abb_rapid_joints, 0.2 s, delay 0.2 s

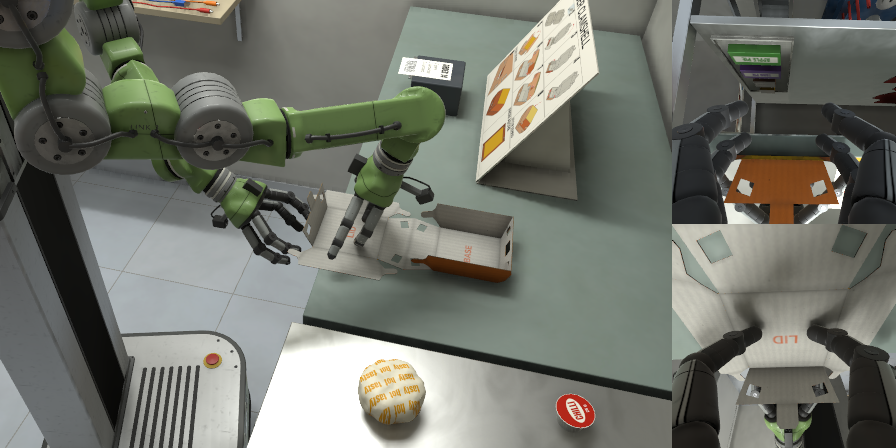R joints -16 3 62 22 145 130 -101, 459 -37 873, -32 10 -94, -31 -95 0, 43, tips 19 -29 146, 18 30 147, -18 99 132, -18 -99 132. L joints -60 -46 34 84 -45 -49 0, 358 -5 812, 79 -25 -56, 30 95 0, 71, tips 18 44 147, 18 -43 147, -18 -43 147, -18 43 147. Torso joints 781. Base. Camera 342 -836 1616, 8 73 -68, 100 -8 3
T_ROB_R: MoveAbsJ [-16.2,2.6,62.1,22.4,144.5,129.5,-101.1], vmax, fine, tool0;
T_ROB_R: g_MoveTo 43.0;
T_ROB_R: Set_thumb [19.0,-28.5,146.4];
T_ROB_R: Set_index [18.4,30.4,146.6];
T_ROB_R: Set_middle [-18.4,98.9,131.7];
T_ROB_R: Set_ring [-18.4,-99.3,131.7];
T_ROB_L: MoveAbsJ [-60.3,-45.8,34.4,84.3,-44.6,-48.7,-0.4], vmax, fine, tool0;
T_ROB_L: g_MoveTo 71.2;
T_ROB_L: Set_thumb [18.4,44.0,147.0];
T_ROB_L: Set_index [18.4,-43.2,146.9];
T_ROB_L: Set_middle [-18.4,-42.9,146.9];
T_ROB_L: Set_ring [-18.4,43.2,147.3];
Set_torso [781.3];
Set_base [0.0,0.0,0.0];

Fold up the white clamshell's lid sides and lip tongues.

T_ROB_R: MoveAbsJ [-16.0,3.2,60.8,22.2,145.3,128.7,-101.1], vmax, fine, tool0;
T_ROB_R: g_MoveTo 42.9;
T_ROB_R: Set_thumb [19.3,-29.1,146.9];
T_ROB_R: Set_index [18.4,29.9,147.6];
T_ROB_R: Set_middle [-18.4,99.2,131.5];
T_ROB_R: Set_ring [-18.4,-98.8,131.9];
T_ROB_L: MoveAbsJ [-58.5,-41.2,30.1,81.2,-54.5,-44.1,5.2], vmax, fine, tool0;
T_ROB_L: g_MoveTo 125.1;
T_ROB_L: Set_thumb [18.4,71.5,146.7];
T_ROB_L: Set_index [18.4,-71.9,146.2];
T_ROB_L: Set_middle [-18.4,-71.8,146.1];
T_ROB_L: Set_ring [-18.4,72.0,146.5];
Set_base [0.1,0.0,0.0];
